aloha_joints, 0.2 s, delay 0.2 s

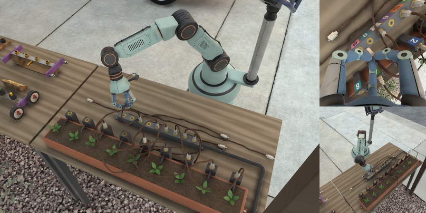R joints 42 23 74 30 79 -75, 467 -275 971, 20 31 -93, 86 40 32, 8, tips 0 -12 130, 11 6 133, -11 6 133. Torso joints 123. Base. Camera 1103 230 1908, -57 -30 -77, -42 90 -3
[0.732, 0.401, 1.292, 0.523, 1.386, -1.312, 0.06, 0.000, -0.012, 0.130, 0.011, 0.006, 0.133, -0.011, 0.006, 0.133, 0.123, 0.000, 0.000, 0.000]

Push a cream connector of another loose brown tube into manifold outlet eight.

[0.710, 0.383, 1.413, 0.624, 1.253, -1.310, 0.00, 0.000, -0.009, 0.129, 0.002, 0.001, 0.127, -0.003, 0.002, 0.127, 0.123, 0.000, 0.000, 0.000]
